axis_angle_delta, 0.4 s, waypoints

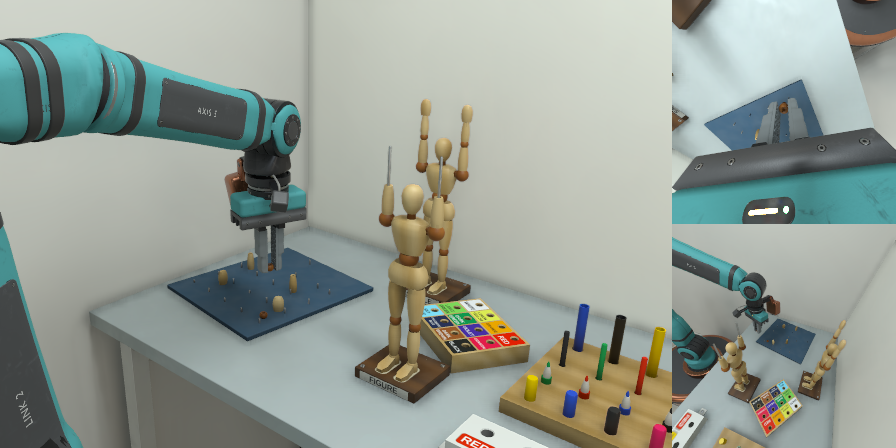R 490 109 139, 0 1 -100, -95 33 0, 13. Camera -200 -627 577, 71 61 -34, 66 -75 2

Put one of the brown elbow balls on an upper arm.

position: -2.0 -10.8 10.8; rotation: -0.04 0.01 -1.00 10.6; gripper: 0.0
